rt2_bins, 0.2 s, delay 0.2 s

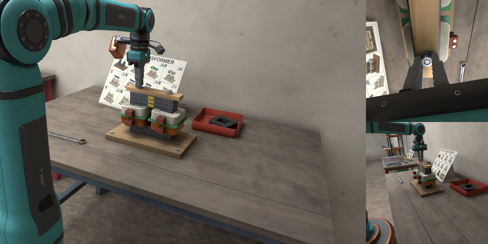R 596 131 226, 0 -1 -100, -94 -33 1, 17. Camera -224 -523 520, 81 44 -39, 51 -86 8

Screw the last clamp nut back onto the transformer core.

0 128 128 128 128 127 43 226
